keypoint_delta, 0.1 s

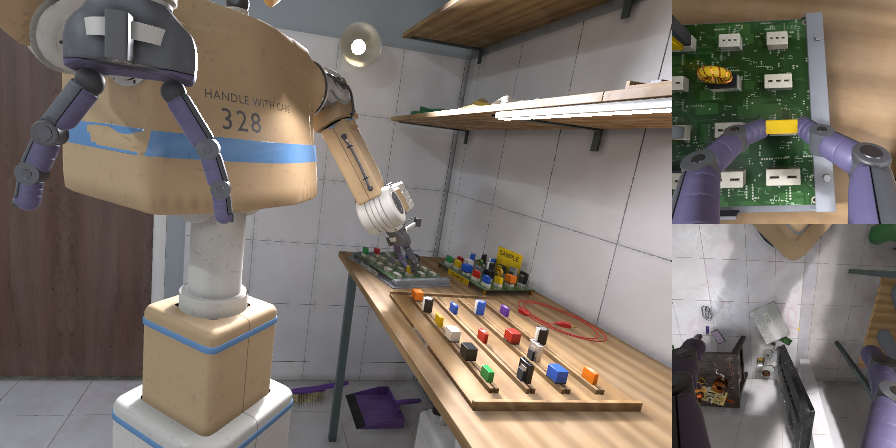R -160 65 335, 0 100 0, 98 0 18, 126, tips 0 -74 146, 0 74 147. L 271 354 1241, 48 85 21, 40 1 -92, 19, tips 0 16 145, 0 -19 145. Base. Camera 1204, 2 19 98, 99 -11 0

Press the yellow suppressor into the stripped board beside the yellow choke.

R500500500t500500500i500500500 L501503500493500513505500487t500471485i500542475 B500500500
